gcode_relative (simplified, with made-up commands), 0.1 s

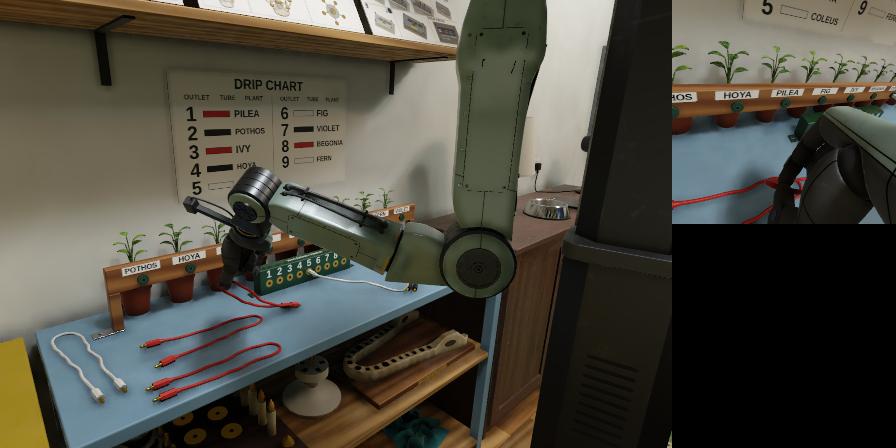R 517 73 912, 28 18 -94, 54 -84 0, 0, tips 22 45 129, 25 64 132, 8 54 75, -14 52 67. Base. Camera -109 573 1263, 56 -78 -28, -81 -59 1

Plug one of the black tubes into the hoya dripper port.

G91 G1 X-1.8 Y8.4 Z-12.6 A-0.1 B-0.2 C0.2 S0.5
